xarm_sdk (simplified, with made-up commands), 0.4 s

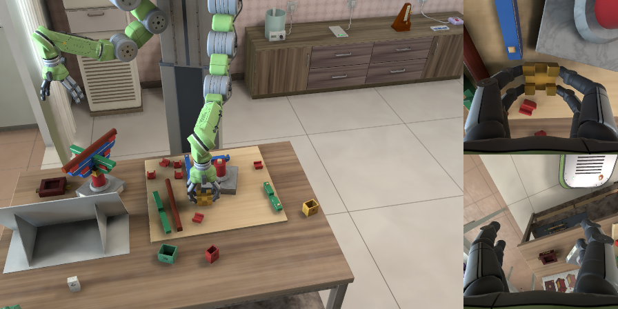R 299 -437 1016, 0 0 -100, 0 100 0, 126, tips 18 -74 147, 18 74 147, -18 74 147, -18 -74 147. L 581 197 824, 0 0 -100, -27 96 0, 49, tips 18 32 146, 18 -32 146, -18 -32 146, -18 32 146. Base. Camera 1654 458 1937, -76 -11 -64, -15 99 0
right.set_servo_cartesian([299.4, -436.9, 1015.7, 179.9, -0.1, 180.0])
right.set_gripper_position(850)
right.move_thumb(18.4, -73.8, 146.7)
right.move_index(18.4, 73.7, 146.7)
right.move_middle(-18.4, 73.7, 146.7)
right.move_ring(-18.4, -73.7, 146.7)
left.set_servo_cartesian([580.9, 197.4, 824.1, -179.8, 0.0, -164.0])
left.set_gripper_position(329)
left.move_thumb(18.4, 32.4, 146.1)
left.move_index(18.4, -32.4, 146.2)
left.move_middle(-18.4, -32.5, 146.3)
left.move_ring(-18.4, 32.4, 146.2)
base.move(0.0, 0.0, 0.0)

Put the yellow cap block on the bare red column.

right.set_servo_cartesian([299.5, -437.0, 1015.6, 179.9, -0.1, 180.0])
right.move_index(18.4, 73.6, 146.7)
right.move_middle(-18.4, 73.6, 146.7)
left.set_servo_cartesian([570.4, 200.7, 868.4, -179.9, 0.0, -165.3])
left.set_gripper_position(228)
left.move_thumb(18.4, 18.4, 143.2)
left.move_index(18.4, -10.9, 140.7)
left.move_middle(-18.4, -10.9, 140.7)
left.move_ring(-18.4, 10.8, 140.7)
base.move(0.0, -0.1, 0.0)
